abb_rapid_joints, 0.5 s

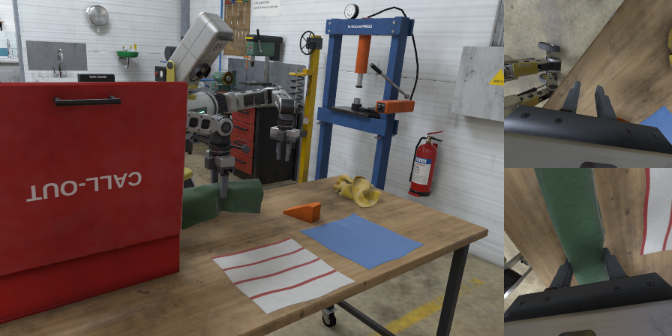R joints 116 59 -117 126 -82 79 4, 354 -224 132, 0 0 -100, 86 -51 0, 51. L joints 106 63 -103 122 97 -87 -32, 366 244 144, 0 0 -100, 100 0 0, 28. Torso joints 372. Base. Camera 999 -1259 573, -44 85 -28, 88 47 5
T_ROB_R: MoveAbsJ [116.1,58.8,-116.6,125.6,-81.7,79.1,3.7], vmax, fine, tool0;
T_ROB_R: g_MoveTo 51.4;
T_ROB_L: MoveAbsJ [105.8,63.2,-102.7,122.3,96.8,-87.4,-31.6], vmax, fine, tool0;
T_ROB_L: g_MoveTo 28.1;
Set_torso [372.0];
Set_base [0.0,0.0,0.0];

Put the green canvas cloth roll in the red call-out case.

T_ROB_R: MoveAbsJ [127.2,72.3,-113.3,129.5,-73.9,92.8,8.1], vmax, fine, tool0;
T_ROB_R: g_MoveTo 42.1;
T_ROB_L: MoveAbsJ [105.9,63.3,-102.6,122.4,96.9,-87.5,-31.7], vmax, fine, tool0;
Set_torso [371.0];
